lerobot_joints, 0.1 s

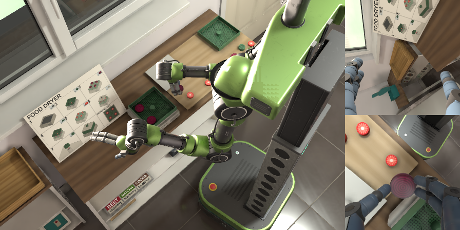R joints -36 19 76 -38 -104 -102, 476 -2 129, -23 -9 -97, -60 80 6, 38, tips 0 -28 145, 12 27 146, -12 27 146. L joints 39 -2 129 0 -109 -21, 467 488 320, 77 33 -54, -54 -9 -83, 126, tips 0 75 145, 12 -74 147, -12 -74 147. Torso joints 701. Camera -195 824 1763, 32 -37 -87, -80 -59 -5
{"right_j1.pos": -36.2, "right_j2.pos": 18.6, "right_j3.pos": 76.1, "right_j4.pos": -37.8, "right_j5.pos": -104.0, "right_j6.pos": -102.2, "right_grip.pos": 30, "right_thumb_x.pos": 0.0, "right_thumb_y.pos": -28.1, "right_thumb_z.pos": 145.5, "right_index_x.pos": 11.5, "right_index_y.pos": 27.1, "right_index_z.pos": 146.3, "right_middle_x.pos": -11.5, "right_middle_y.pos": 27.4, "right_middle_z.pos": 146.3, "left_j1.pos": 38.7, "left_j2.pos": -2.2, "left_j3.pos": 128.9, "left_j4.pos": 0.3, "left_j5.pos": -108.6, "left_j6.pos": -20.6, "left_grip.pos": 100, "left_thumb_x.pos": 0.0, "left_thumb_y.pos": 75.2, "left_thumb_z.pos": 145.4, "left_index_x.pos": 11.5, "left_index_y.pos": -74.1, "left_index_z.pos": 146.5, "left_middle_x.pos": -11.5, "left_middle_y.pos": -74.1, "left_middle_z.pos": 146.5, "t1.pos": 701.3}

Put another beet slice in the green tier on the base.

{"right_j1.pos": -41.2, "right_j2.pos": 29.7, "right_j3.pos": 58.9, "right_j4.pos": -34.9, "right_j5.pos": -105.4, "right_j6.pos": -93.7, "right_grip.pos": 19, "right_thumb_x.pos": 0.0, "right_thumb_y.pos": -23.3, "right_thumb_z.pos": 144.5, "right_index_x.pos": 11.5, "right_index_y.pos": 22.3, "right_index_z.pos": 145.5, "right_middle_x.pos": -11.5, "right_middle_y.pos": 22.5, "right_middle_z.pos": 145.6, "left_j1.pos": 38.8, "left_j2.pos": -2.3, "left_j3.pos": 128.9, "left_j4.pos": 0.4, "left_j5.pos": -108.5, "left_j6.pos": -20.6, "left_grip.pos": 100, "left_thumb_x.pos": 0.0, "left_thumb_y.pos": 75.2, "left_thumb_z.pos": 145.4, "left_index_x.pos": 11.5, "left_index_y.pos": -74.1, "left_index_z.pos": 146.5, "left_middle_x.pos": -11.5, "left_middle_y.pos": -74.1, "left_middle_z.pos": 146.5, "t1.pos": 701.3}
